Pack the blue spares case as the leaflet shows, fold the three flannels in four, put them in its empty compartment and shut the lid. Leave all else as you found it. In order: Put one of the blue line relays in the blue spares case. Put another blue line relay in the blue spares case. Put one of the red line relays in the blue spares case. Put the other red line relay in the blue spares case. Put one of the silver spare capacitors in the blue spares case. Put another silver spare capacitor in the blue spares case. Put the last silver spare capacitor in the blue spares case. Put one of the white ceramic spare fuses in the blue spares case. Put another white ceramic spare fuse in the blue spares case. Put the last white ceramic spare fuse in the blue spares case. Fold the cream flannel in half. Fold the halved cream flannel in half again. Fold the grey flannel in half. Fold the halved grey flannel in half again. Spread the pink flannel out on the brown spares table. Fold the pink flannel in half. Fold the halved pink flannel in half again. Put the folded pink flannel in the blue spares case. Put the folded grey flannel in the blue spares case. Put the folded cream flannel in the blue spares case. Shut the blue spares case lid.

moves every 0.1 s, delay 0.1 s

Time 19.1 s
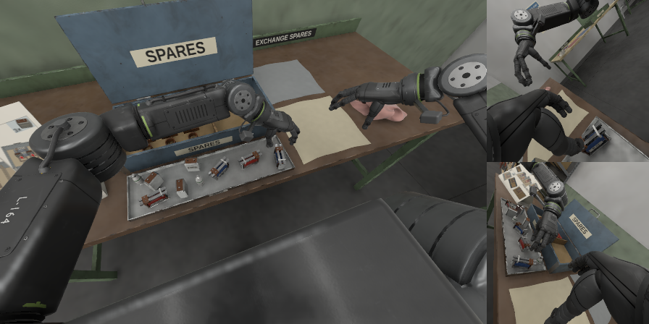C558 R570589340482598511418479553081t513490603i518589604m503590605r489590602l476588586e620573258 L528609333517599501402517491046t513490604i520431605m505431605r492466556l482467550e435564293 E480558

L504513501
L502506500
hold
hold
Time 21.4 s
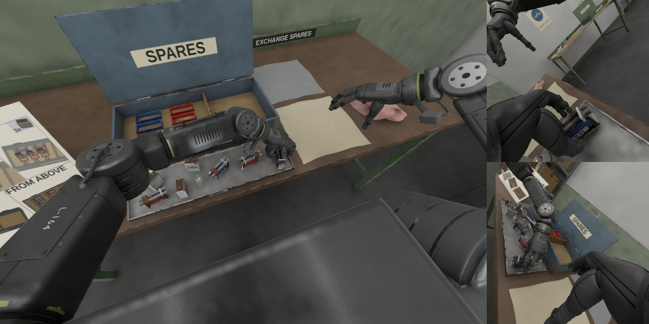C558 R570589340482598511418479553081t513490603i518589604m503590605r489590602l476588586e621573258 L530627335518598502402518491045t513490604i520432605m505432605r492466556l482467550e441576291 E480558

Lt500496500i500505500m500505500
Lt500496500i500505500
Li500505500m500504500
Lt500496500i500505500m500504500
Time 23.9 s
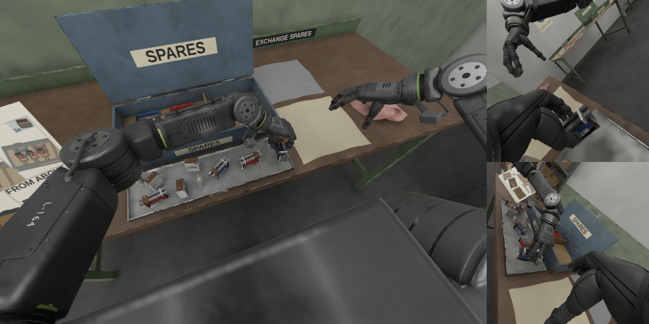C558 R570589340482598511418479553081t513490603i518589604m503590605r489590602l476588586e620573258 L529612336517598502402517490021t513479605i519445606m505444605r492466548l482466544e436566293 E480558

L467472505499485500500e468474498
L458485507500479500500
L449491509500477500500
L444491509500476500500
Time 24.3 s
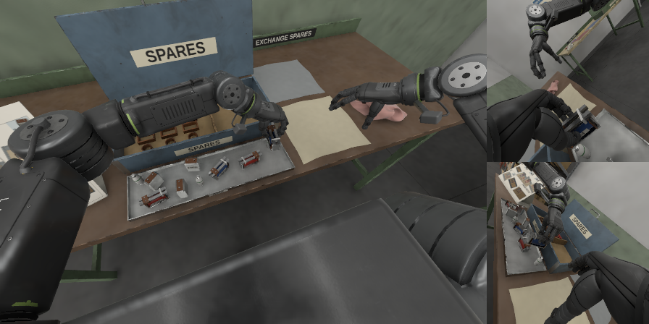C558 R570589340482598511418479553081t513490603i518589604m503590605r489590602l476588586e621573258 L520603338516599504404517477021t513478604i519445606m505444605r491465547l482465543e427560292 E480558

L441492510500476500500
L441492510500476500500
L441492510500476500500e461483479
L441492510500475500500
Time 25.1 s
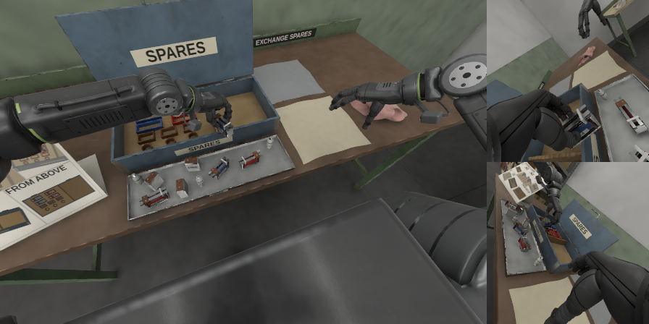C558 R570589340482598511418479553081t513490603i518589604m503590605r489590602l476588586e621573258 L482598345512599512431517430021t513478604i519445606m505444605r491465547l482465543e401550279 E480558

L444495513500475500500
L444498516500475500500e484499485
L444502520500475501500e489501489
L445505524501476501500e493501493
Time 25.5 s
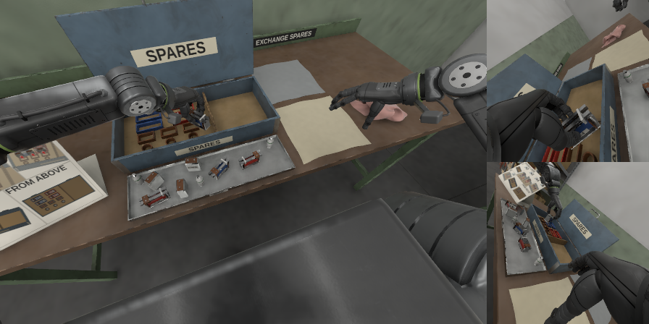C558 R571589340482598511418479553081t513490603i518589604m503590605r489590602l476588586e621573258 L463597350509599515453517414021t513478604i519445606m504444605r491465547l482465543e393550272 E480558

L446507525500476501500
L447507526501476500500
L447507526500476500500
L446508526501475500500
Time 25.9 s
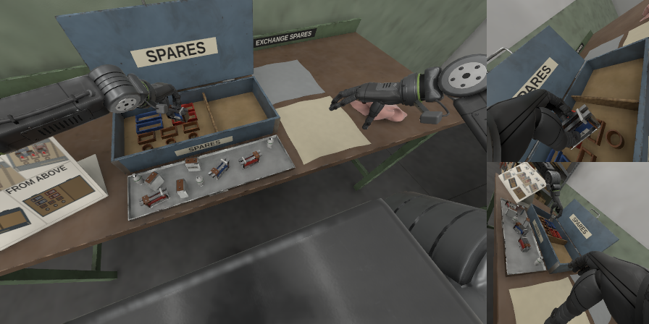C558 R571589340482598511418479553081t513490603i518589604m503590605r489590602l476588586e621573258 L445599359504599517478517404021t513478604i519445606m504444605r491465547l482465543e391551270 E480558

L447508526500475501500
L447508526500475501500
L448507526500476501500e511504511
L453507523501478501500e512503512
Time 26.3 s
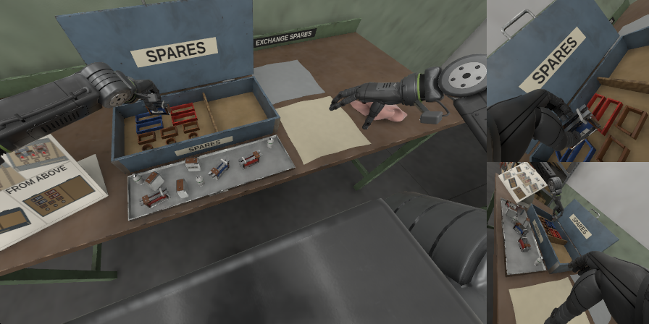C558 R571589340482598511418479553081t513490603i518589604m503590605r489590602l476588586e621573258 L425602369498599517509517402021t513478604i519445606m504444605r491465547l482465543e393554272 E480558

L459505520501481501500
L469504515501485500500
L476503511501489500500
L486501507
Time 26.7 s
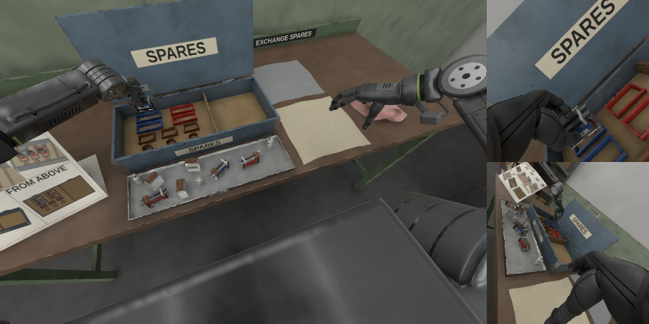C558 R571589340482598511418479553081t513490603i518589604m503590605r489590602l476588586e621573258 L412605375495599516529517406021t513478604i519445606m504444605r491465547l482465543e397555275 E480558

hold
L498499500
hold
hold
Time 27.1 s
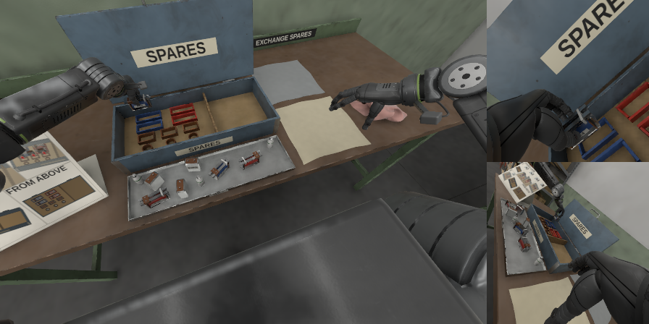C558 R571589340482598511418479553081t513490603i518589604m503590605r489590602l476588586e621573258 L409605377494598517533518407021t513478604i519445606m504444605r491465547l482465543e397555276 E480558

L499502500499500500500
L498506503499499499500
L497511507498499498500
L495515509497499498500t500482495m501507498r500499500
L495519510497500498500
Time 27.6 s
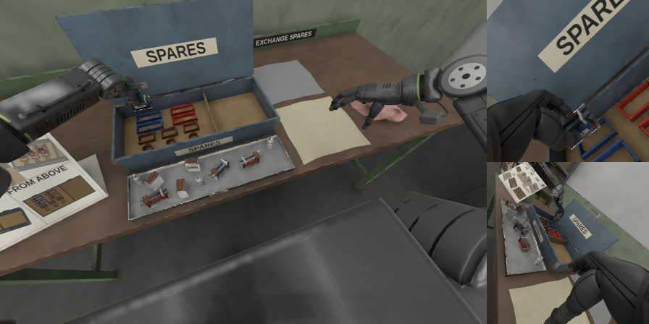C558 R571589340482598511418479553081t513490603i518589604m503590605r489590602l476588586e621573258 L409607378495599515533516407021t513478604i519445606m504444605r491465547l482465543e399556277 E480558

L495522509498500498500
L497522506
L497520503
L499516501t503481495m499508497
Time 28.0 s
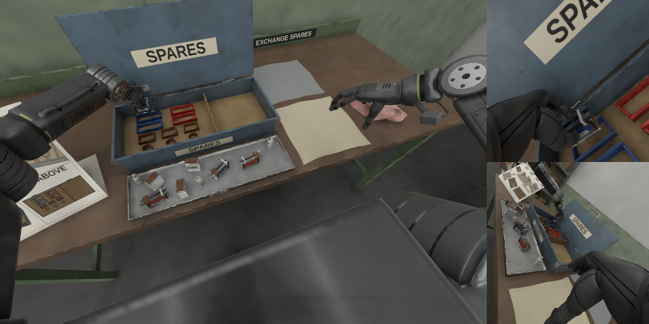C558 R571589340482598511418479553081t513490603i518589604m503590605r489590602l476588586e621573258 L408614381497599512534512407021t511479604i519445606m506444605r491464547l482465543e404560280 E480558

L498512500
L500507499
hold
hold
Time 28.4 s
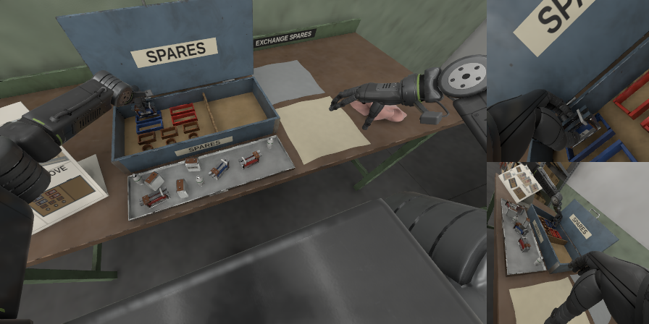C558 R570589340482598511418479553081t513490603i518589604m503590605r489590602l476588586e621573258 L407618383497599513534513407021t512479605i519445606m505444605r491464547l482465543e405563282 E480558

hold
L499504498500500500500
L499504498502500501500
L499504497505500502500
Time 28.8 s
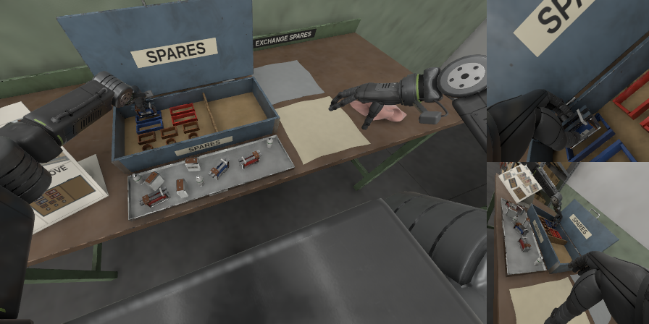C558 R570589340482598511418479553081t513490603i518589604m503590605r489590602l476588586e621573258 L407618383496599514534515407021t512479605i519445606m505444605r491464547l482465543e405563281 E480558

L500504495508500502500e489501493
L501503494510500503500t503481494m500507498
L501502493511500503500
L501500494511500504500
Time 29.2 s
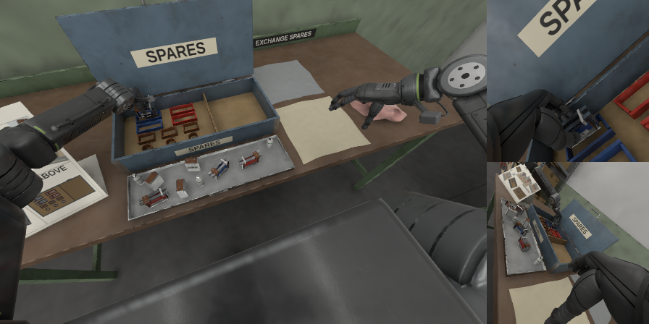C558 R570589340482598511418479553081t513490603i518589604m503590605r489590602l476588586e621573258 L407619382493597522533523408021t512479605i519445606m505444605r491464547l482465543e402563279 E480558

L502498495510500503500
L501498495508500502500
L501498496506500502500
L500499497504500501500
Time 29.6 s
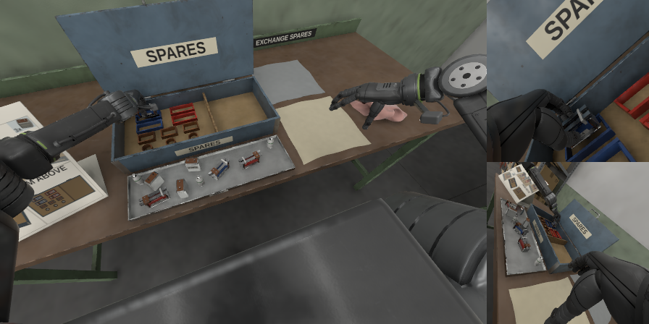C558 R571589340482598511418479553081t513490603i518589604m503590605r489590602l476588586e621573258 L408619381490594533532534412021t512479605i519445606m506444605r491464547l482465543e399565275 E480558

hold
hold
hold
hold
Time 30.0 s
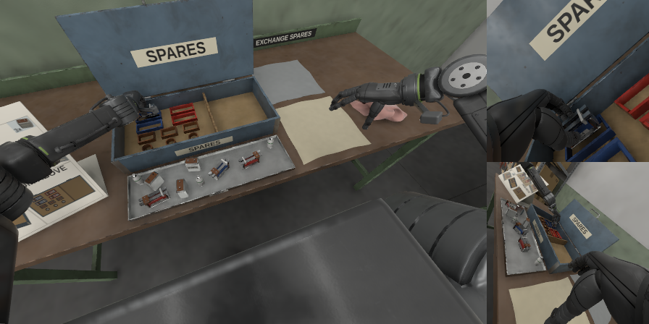C558 R571589340482598511418479553081t513490603i518589604m503590605r489590602l476588586e621573258 L408619380489593536532537413021t513479605i519445606m506444605r491464547l482465543e398567274 E480558

hold
L500499499499500500500
L500499499498500499500
L500499499497499499500
L500500498496499499500
L500500498495498499500
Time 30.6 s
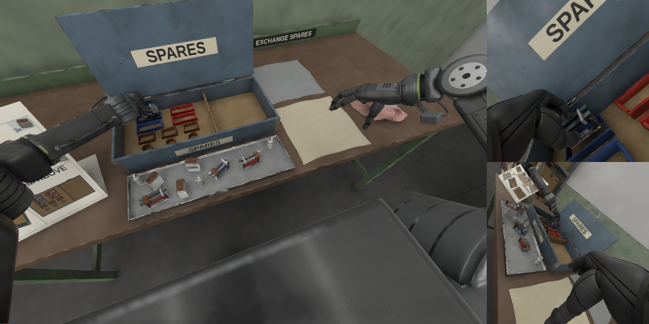C558 R571589340482598511418479553081t513490603i518589604m503590605r489590602l476588586e621573258 L408619380489593534532536412021t513479605i519445606m506444605r491464547l482465543e399566275 E480558

L499501498495498499500
L499501499496499499500
L500502499497499499500
L500503499
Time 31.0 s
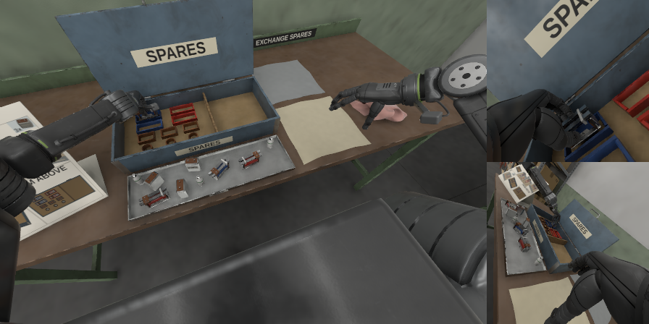C558 R571589340482598511418479553081t513490603i518589604m503590605r489590602l476588586e621573258 L408620380490595528534530411021t513479605i519445606m506444605r491464547l482465543e400565276 E480558

L500504498
L500505498
L500506499t504481494m499508497
L500498499
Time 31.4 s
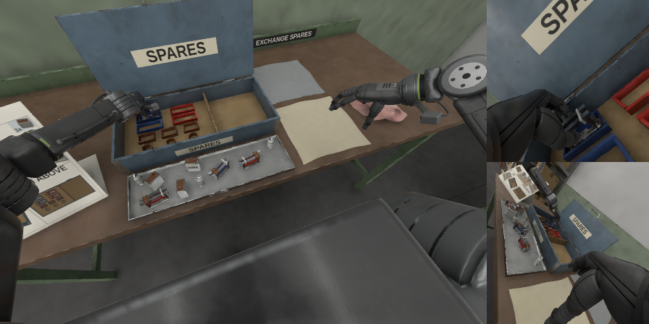C558 R571589340482598511418479553081t513490603i518589604m503590605r489590602l476588586e621573258 L408621380490596527535529411021t512478605i519445606m506444605r491464547l482465543e401565277 E480558

hold
hold
L501498499
hold
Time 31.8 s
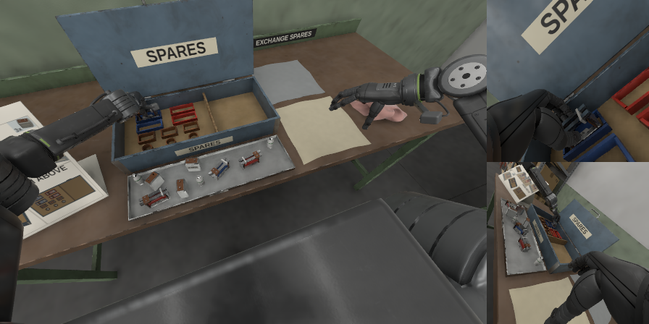C558 R571589340482598511418479553081t513490603i518589604m503590605r489590602l476588586e621573258 L408621380490596527535529411021t513478605i519445606m505444605r491464547l482465543e400565277 E480558

hold
hold
hold
L499499498
L499500498
